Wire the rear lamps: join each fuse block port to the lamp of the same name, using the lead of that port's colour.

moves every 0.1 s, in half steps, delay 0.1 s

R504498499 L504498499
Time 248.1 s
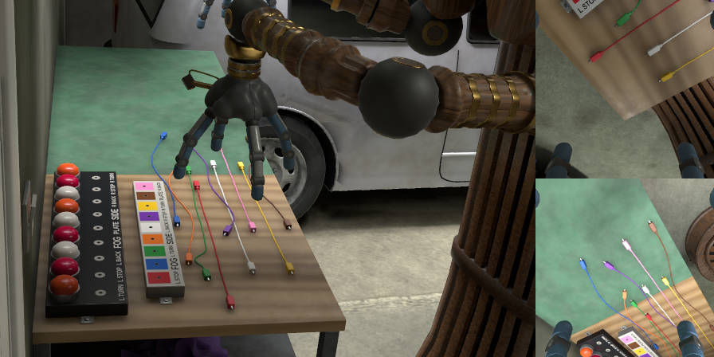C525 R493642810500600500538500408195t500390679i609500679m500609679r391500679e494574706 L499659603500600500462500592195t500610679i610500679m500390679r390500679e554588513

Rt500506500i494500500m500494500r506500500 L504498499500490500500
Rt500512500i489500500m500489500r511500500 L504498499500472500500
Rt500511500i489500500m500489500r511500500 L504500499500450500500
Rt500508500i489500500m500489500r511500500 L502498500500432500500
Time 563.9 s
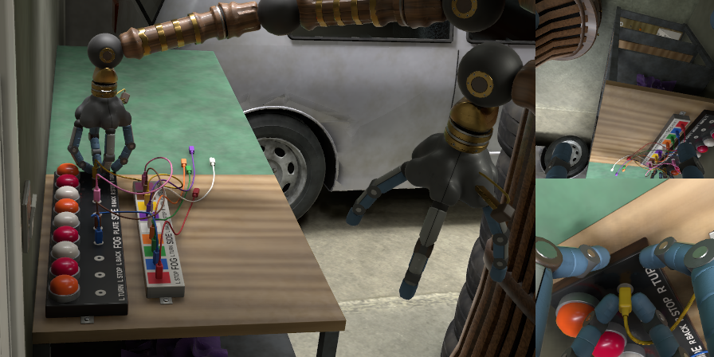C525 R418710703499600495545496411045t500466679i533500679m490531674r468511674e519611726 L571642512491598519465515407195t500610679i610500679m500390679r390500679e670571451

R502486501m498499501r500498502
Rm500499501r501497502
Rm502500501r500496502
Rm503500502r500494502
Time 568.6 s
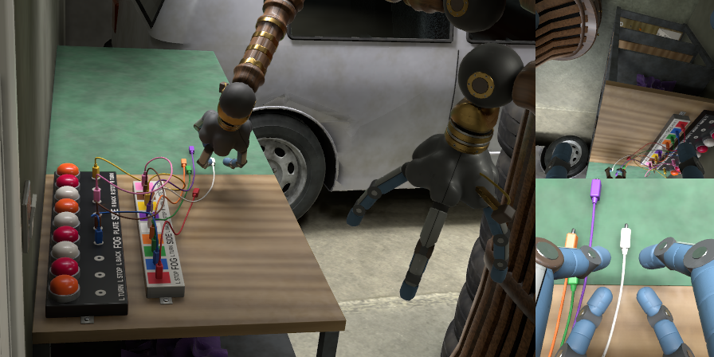C525 R486709735487573567580548463040t500470679i531500679m500530679r470500679e537591756 L571643512491598519465515407195t500610679i610500679m500390679r390500679e670571451

R485530567507506502500t500505500i495500500m500495500r506500500e526544521
R491528549t500505500i495500500m500495500r506500500e525548519
R497526532t500505500i495500500m500495500r506500500
R499518513t500505500i495500500m500495500r506500499
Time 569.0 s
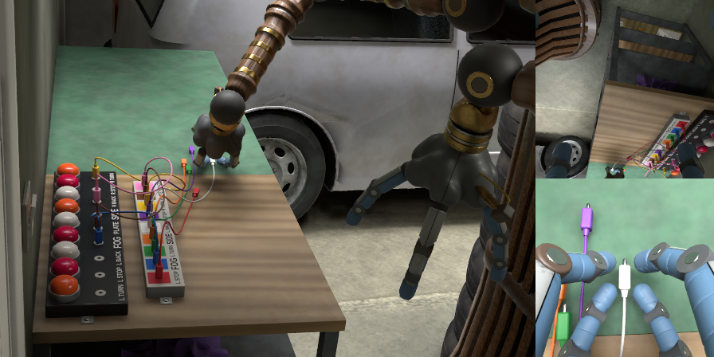C525 R484715746489571570578550462029t500476679i525500679m500525679r476500680e542598759 L571642512491598519465515407195t500610679i610500679m500390679r390500679e670571451

R502512501t500505500i495500500m500495500r506500499
R501508498t500505500i495500500m500495500r503500500
Rt500505500i494500500m499501500r500501500
R502502501t500505500i494500500r499501500
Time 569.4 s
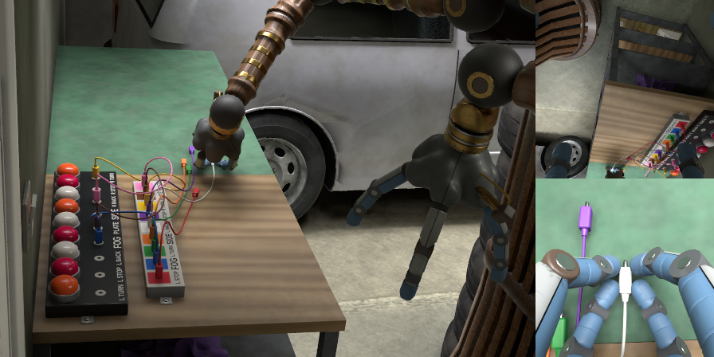C525 R484717746488571570578550463018t500482679i519500679m502520679r481499679e542600759 L571643512491598519465515407195t500610679i610500679m500390679r390500679e670571451

Rt500506500i494500500
R502502501t500506499i494500499
Rt500506499i494500499
Rt500505500i494500500
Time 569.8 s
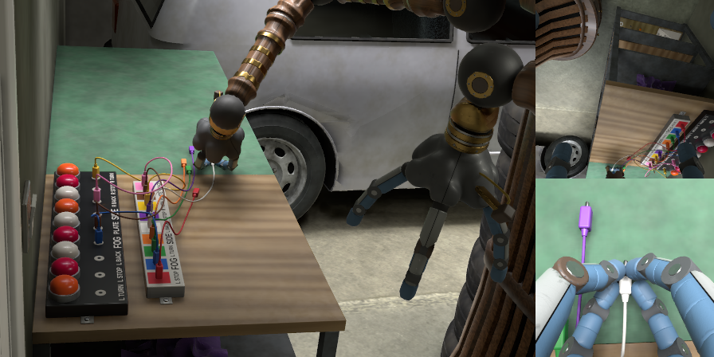C525 R484717746488571570578550463012t500489679i513500679m502521678r480499679e542600759 L571643512491598519465515407195t500610679i610500679m500390679r390500679e670571451

Rt500505500i494500500
R502500501t500497500i503499499m498495501r504502500
R502490500496502499500t500490500i506498498m498496501r503502500
R503478497489502498500t500491500i506498498m497496500r503502500
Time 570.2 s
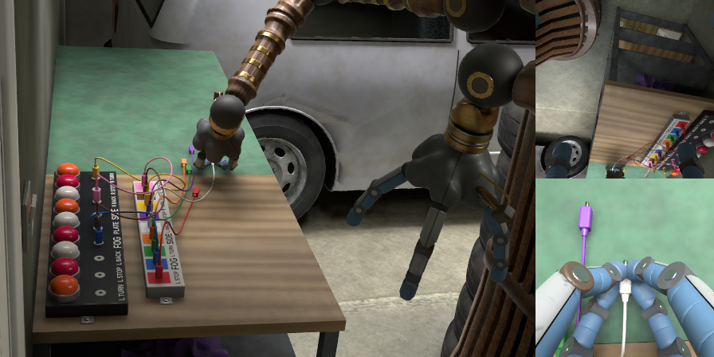C525 R484716746489572569578549462013t500487679i514501679m502520680r481499680e542599760 L571643512491598519465515407195t500610679i610500679m500390679r390500679e670571451

R504454491483502498500t500495499m497496499
R506430480481502498500m497495498r503503498
R508416465481502496500m497495498r504503498
R508412449481502496500m496495498
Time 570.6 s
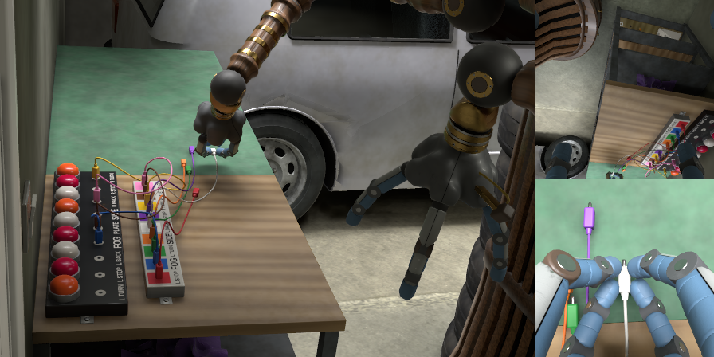C525 R485703741491580559578542455018t500482678i518500679m501519680r480499680e548589765 L571642512491598519465515407195t500610679i610500679m500390679r390500679e670571451

R507416435479502497500r505504498
R509426426479502497500m496495497e502464500
R509434418481502496500m496494497e492468494
R510440411480502494500r506504497
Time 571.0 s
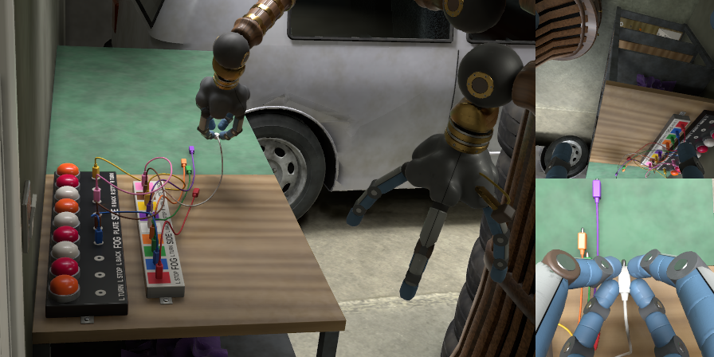C525 R486687725493588546579534448017t500482678i518500679m501519680r480499680e549580767 L571643512491598519465515407195t500610679i610500679m500390679r390500679e670571451

R509448407478504495500m496494496r506505497
R508456405479504497500
R506458404479502497500m495494496r507505496
R503460403479502497500e472502476
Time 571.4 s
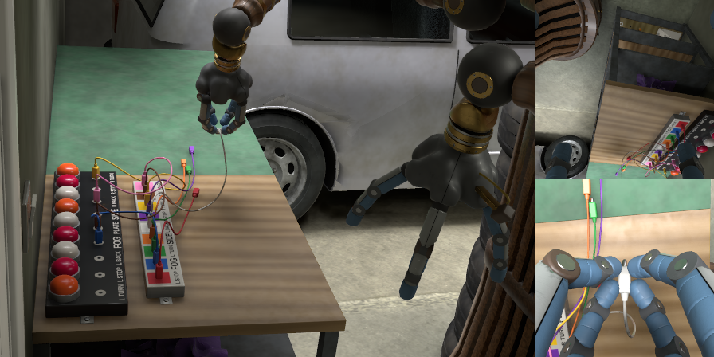C525 R487677704496595532578523442017t500482678i518500679m501519679r481499680e546580764 L571643512491598519465515407195t500610679i610500679m500390679r390500679e670571451

R501464401479502497500m495493497r507506497e469504473
R499466400479502497500r507506497e466510469
R497468400479502497500e463514466
R493470401479502497500m494492496r508506496e463516466
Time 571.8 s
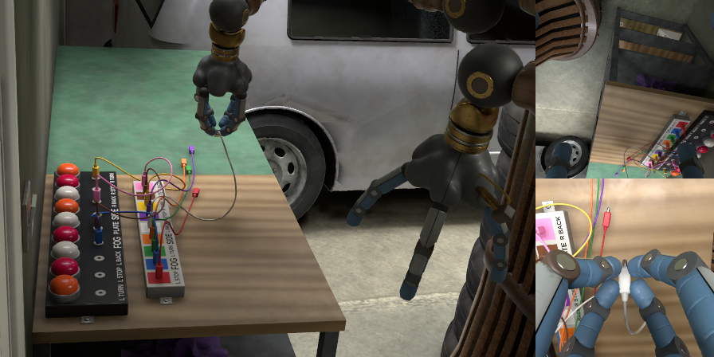C525 R487670682498598518578513438017t500482678i518500679m501519679r481499680e539580758 L571642512491598519465515407195t500610679i610500679m500390679r390500679e670571451

R489474402479502497500e462524462
R484476401479502497500e462522460
R481476402479502499500m494491496r509507495e464522459
R475478403479502499500e463520457
